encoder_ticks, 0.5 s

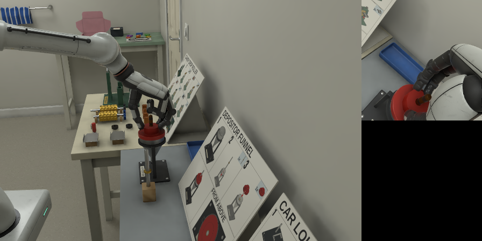R joints -24 -9 113 -21 47 2, 537 217 183, -1 -1 -100, 97 25 -1, 39, tips 28 35 176, 34 95 177, 9 95 176, -14 58 80, -31 59 73. Torso joints 384. Base. Camera 607 -901 675, 2 92 -40, 100 -3 -2
1770,1950,3333,1807,2582,2075,39,28,35,176,34,95,177,9,95,176,-14,58,80,-31,59,73,384,0,0,2048

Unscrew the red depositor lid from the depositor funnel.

1872,1981,3306,2157,2631,1453,24,24,70,165,32,81,173,9,84,172,-14,61,79,-31,60,72,384,0,0,2048
